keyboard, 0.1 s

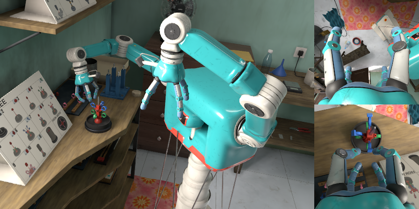R -253 727 1276, 31 93 -21, -89 20 -41, 41, tips 0 -27 123, 27 0 123, 0 27 123, -27 0 123. L 69 419 759, 0 100 0, -52 0 86, 126, tips 0 73 123, 73 0 123, 0 -73 123, -73 0 123. Base. Camera 1679, 5 49 87, 99 -10 0

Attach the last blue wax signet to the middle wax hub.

R> a11 w19 i1 q1 j3
